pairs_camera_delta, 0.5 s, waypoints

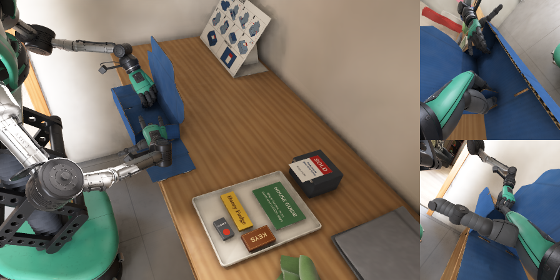R -217 12 1146, -18 33 93, -29 -92 27, 89, tips 123 9 40, 27 143 97, -1 84 126, -11 70 120, -39 124 84. L -257 -146 1280, 14 64 76, -54 -59 60, 0, tips 18 -40 123, 19 -53 126, 4 -50 125, -12 -48 121, -27 -48 109. Base. Camera 1573, 5 -72 -69

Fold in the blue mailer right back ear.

R: position x=+0 y=+15 z=+12 rotation rx=-3.3 ry=-0.5 rz=-1.9 grip=-17 thumb thumb_x=+0 thumb_y=+1 thumb_z=-3 index index_x=+0 index_y=+0 index_z=+0 middle middle_x=-1 middle_y=-8 middle_z=+0 ring ring_x=+0 ring_y=-1 ring_z=+0 little little_x=+0 little_y=+0 little_z=+1 | L: position x=-3 y=+5 z=+9 rotation rx=+0.5 ry=-0.6 rz=+0.6 thumb thumb_x=+0 thumb_y=-19 thumb_z=-8 index index_x=+0 index_y=+13 index_z=-5 middle middle_x=+0 middle_y=+5 middle_z=-3 ring ring_x=+0 ring_y=+0 ring_z=-1 little little_x=+1 little_y=+0 little_z=+0
